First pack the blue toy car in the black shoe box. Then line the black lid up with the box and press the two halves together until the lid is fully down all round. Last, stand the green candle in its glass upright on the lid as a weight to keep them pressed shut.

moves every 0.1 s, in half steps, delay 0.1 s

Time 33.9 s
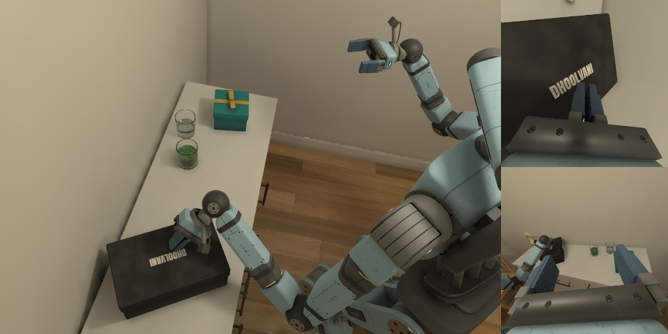C553 R596689500402507481481502598094e708760507 L467768370439568460422441519005e563786334

L479516467495508479500
L486522479496506487500
L492522489
L497518496
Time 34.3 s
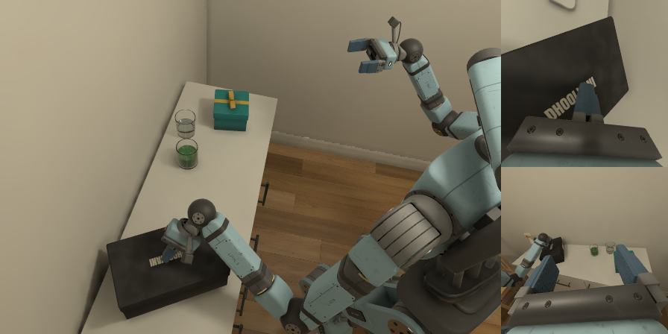C553 R596689500402507481481502598094e708760507 L462772363446574460416453526000e559784330

L502512501500500500500
L502504501
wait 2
L500502500
L500504500
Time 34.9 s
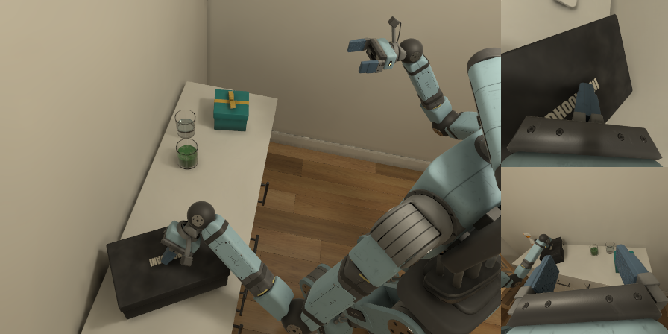C553 R596689500402507481481502598094e708760507 L462774363446574460416453526000e560784330

L500506500
L500508500
L500510500
L500512500
